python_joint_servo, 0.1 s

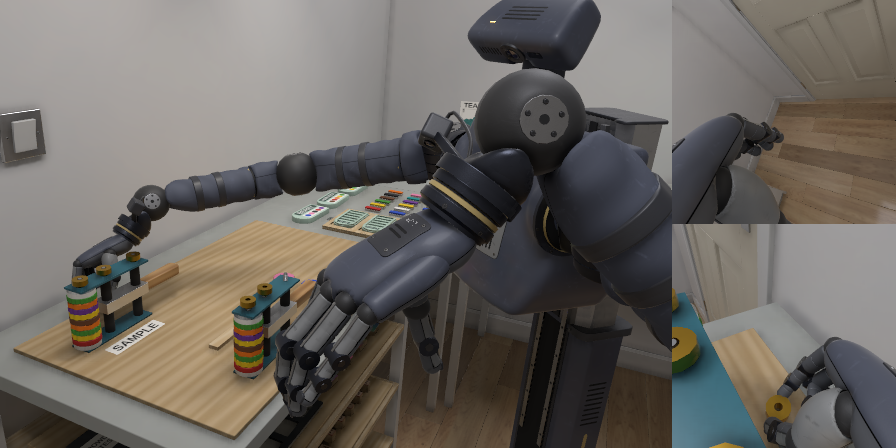R joints 72 36 -74 45 100 -42 10, 755 -277 888, 4 50 -87, 100 -7 0, 9, tips 15 30 124, 15 65 125, 7 44 64, -10 41 58, -22 41 52. L joints 70 74 -30 107 79 -98 25, 480 414 1162, 0 0 -100, -100 0 0, 96, tips 15 12 123, 21 -106 124, 4 -106 125, -13 -107 122, -28 -104 102. Torso joints 671. Camera 623 767 1423, -29 -89 -35, -96 29 4
right.servo_j([1.256, 0.630, -1.294, 0.792, 1.744, -0.725, 0.178])
right.gripper.move(0.009)
right.move_thumb(0.015, 0.030, 0.124)
right.move_index(0.015, 0.065, 0.125)
right.move_middle(0.007, 0.044, 0.064)
right.move_ring(-0.010, 0.041, 0.058)
right.move_little(-0.022, 0.041, 0.052)
left.servo_j([1.221, 1.298, -0.520, 1.873, 1.373, -1.707, 0.432])
left.gripper.move(0.096)
left.move_thumb(0.015, 0.012, 0.123)
left.move_index(0.021, -0.106, 0.124)
left.move_middle(0.004, -0.106, 0.125)
left.move_ring(-0.013, -0.107, 0.122)
left.move_little(-0.028, -0.104, 0.102)
torso.move(0.671)

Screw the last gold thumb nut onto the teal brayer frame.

right.servo_j([1.318, 0.660, -1.312, 0.847, 1.722, -0.770, 0.246])
right.gripper.move(0.000)
right.move_thumb(0.016, 0.042, 0.121)
right.move_index(0.017, 0.054, 0.122)
right.move_middle(0.007, 0.045, 0.063)
right.move_ring(-0.010, 0.042, 0.056)
right.move_little(-0.021, 0.041, 0.052)
left.servo_j([1.220, 1.299, -0.519, 1.874, 1.374, -1.706, 0.433])
